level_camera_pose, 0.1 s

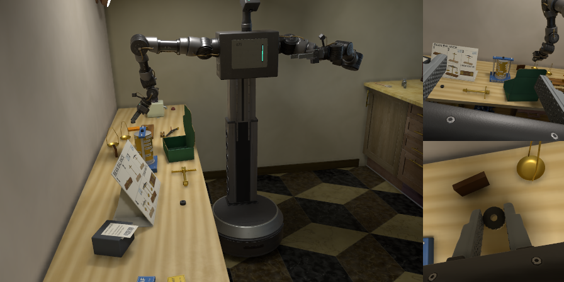R -508 642 2160, -63 76 -14, -22 0 98, 27. L 426 250 1883, -99 7 -14, -13 13 98, 110. Base. Camera 1637, -1 35 94, 100 3 0
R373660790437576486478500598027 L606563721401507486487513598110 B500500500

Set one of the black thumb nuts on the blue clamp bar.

R379653780440576475461500592000
